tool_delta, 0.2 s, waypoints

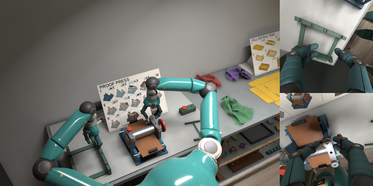R 62 1013 1050, 0 100 1, 98 0 20, 34, tips 0 -26 146, 12 25 147, -12 25 147. L -232 996 833, 1 100 -1, 70 -1 -71, 42, tips 0 30 146, 12 -29 146, -12 -29 146. Base. Camera 1177, 0 63 78, 100 0 0

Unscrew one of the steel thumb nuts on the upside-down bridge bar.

R501500500500500559501t500500500i500500500m500500500 L500500500t500500500m500500500 B500500500
